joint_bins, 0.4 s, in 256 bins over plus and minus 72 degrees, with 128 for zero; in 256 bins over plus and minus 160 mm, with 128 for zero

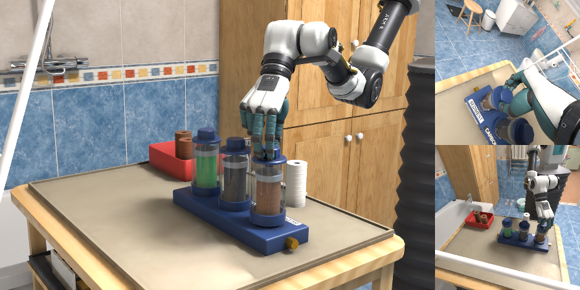R joints 29 11 90 14 -82 -5, 578 -291 992, 0 -1 -100, 100 10 0, 30, tips 15 24 125, 24 69 125, 6 70 125, -10 42 57, -22 41 52. Torso joints 447. Base. Camera 1429 112 1244, -83 -50 -25, -52 85 0

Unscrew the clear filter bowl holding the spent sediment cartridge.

150 138 95 177 107 48 42 127 120 130 128 132 129 128 131 130 129 129 127 128 128 128 128 128 128 128
